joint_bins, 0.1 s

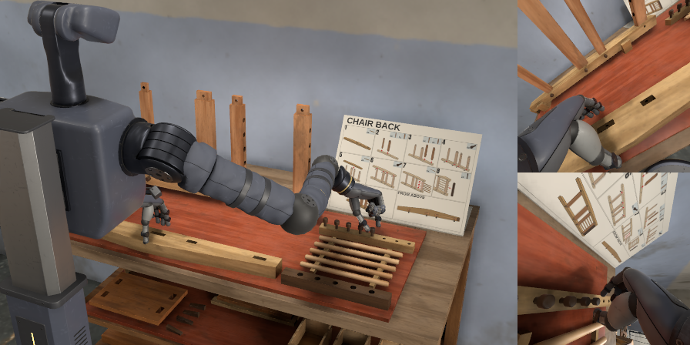R joints 38 47 -39 72 10 -76 38, 584 -545 70, -24 -45 -86, 87 -50 2, 14, tips 15 27 124, 15 67 126, 6 43 74, -10 40 66, -22 40 60. L joints 52 21 -102 131 10 -103 107, 319 -2 69, 0 -9 -100, -100 1 0, 88, tips 15 4 124, 21 -98 125, 4 -98 125, -13 -99 122, -28 -98 106. Torso joints 686. Base. Camera -985 -917 1000, 82 38 -43, 41 -91 -1

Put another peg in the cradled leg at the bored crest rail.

127 127 128 127 127 129 129 36 128 128 128 128 128 128 128 128 128 128 128 128 128 128 128 128 128 128 128 128 128 128 233 128 128 128 128 128 128 128 128 128 128 128 128 128 128 128 128 128 128 128
